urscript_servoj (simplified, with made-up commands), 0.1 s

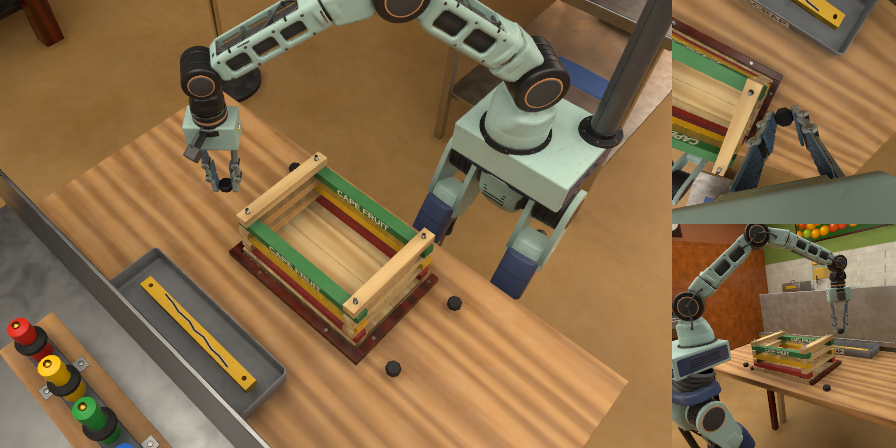R joints 36 46 -1 71 1 63 -79, 521 -366 196, 1 0 -100, 66 -75 1, 28. Torso joints 402. Base. Camera 940 347 1154, -42 -40 -81, -68 73 -1
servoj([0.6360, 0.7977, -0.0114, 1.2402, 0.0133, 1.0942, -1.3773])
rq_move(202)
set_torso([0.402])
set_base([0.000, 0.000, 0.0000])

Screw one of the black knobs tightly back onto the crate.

servoj([0.6687, 0.7558, 0.0936, 1.2793, -0.0645, 1.1072, -1.7445])
rq_move(255)
